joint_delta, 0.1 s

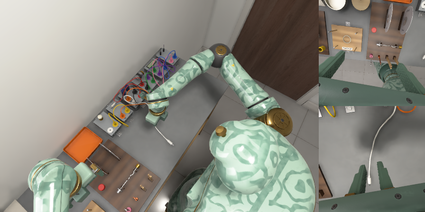R joints 114 20 -103 105 -111 93 44, 466 -46 108, 3 0 -100, 20 -98 1, 24. L joints -4 125 37 111 164 -113 75, 416 329 314, 0 0 -100, 0 -100 0, 110. Torso joints 237. Base. Camera 215 219 974, 30 -34 -89, -74 -67 0

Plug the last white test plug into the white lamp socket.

R463467506472570544502500 B500500500
